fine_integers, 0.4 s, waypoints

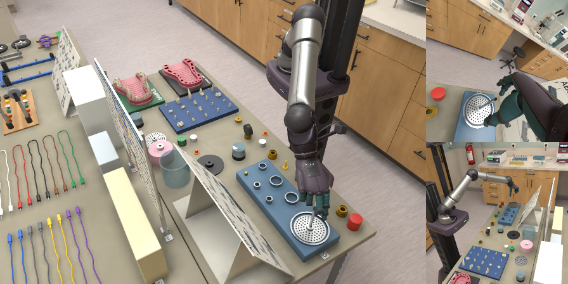R 362 644 178, -10 4 -99, 23 97 2, 71, tips 15 -2 125, 18 97 126, 3 71 120, -10 40 66, -21 39 60. Base. Camera 792 1080 923, -23 -70 -67, -94 35 -5
36218,64363,17767,-3556,-30148,-493,7062,1483,-191,12536,1813,9681,12639,342,7061,11966,-956,4025,6602,-2089,3893,5969,0,0,0

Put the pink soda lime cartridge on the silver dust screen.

36201,64359,17755,-3556,-30148,-494,9600,1483,-1264,12294,2413,10581,12439,642,10561,12566,-959,4031,6574,-2062,3893,5981,-27,-1,6
